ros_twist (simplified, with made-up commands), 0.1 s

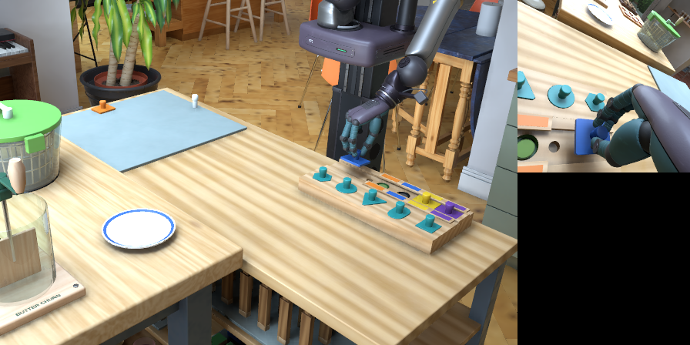R 389 349 97, 14 -1 -99, 90 -43 13, 12, tips 15 33 124, 24 59 125, 7 61 125, -10 43 56, -22 42 51. Base. Camera 1577 1157 751, -64 -62 -46, -71 70 4

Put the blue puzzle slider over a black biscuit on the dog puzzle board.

twist: {linear: {x: -0.010, y: 0.013, z: -0.043}, angular: {x: 0.00, y: 0.00, z: 0.00}}
gripper: {position: 0.000}
thumb: {thumb_x: 0.000, thumb_y: 0.000, thumb_z: 0.000}
index: {index_x: 0.000, index_y: 0.000, index_z: 0.000}
middle: {middle_x: 0.000, middle_y: 0.000, middle_z: 0.000}
ring: {ring_x: 0.000, ring_y: 0.000, ring_z: 0.000}
little: {little_x: 0.000, little_y: 0.000, little_z: 0.000}
cmd_vel: {linear: {x: 0.000, y: 0.000}, angular: {z: 0.00}}
